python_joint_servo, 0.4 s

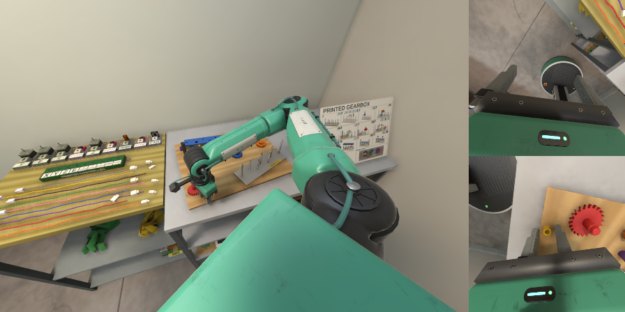R joints 81 55 -100 129 -105 79 -13, 427 -217 28, 0 1 -100, 100 -2 0, 30. L joints 109 57 -95 109 104 -98 52, 534 300 267, 0 0 -100, 0 -100 0, 110. Torso joints 639. Base. Head -46 44. Camera 112 -59 584, 50 -52 -70, -72 -70 0
right.servo_j([1.417, 0.960, -1.746, 2.244, -1.832, 1.381, -0.233])
right.gripper.move(0.030)
left.servo_j([1.906, 1.002, -1.652, 1.902, 1.807, -1.702, 0.908])
left.gripper.move(0.110)
torso.move(0.639)
base.move(0.000, 0.000, 0.000)
head.move(-0.797, 0.767)

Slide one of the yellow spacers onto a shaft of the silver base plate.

right.servo_j([1.417, 0.957, -1.745, 2.243, -1.830, 1.382, -0.232])
right.gripper.move(0.000)
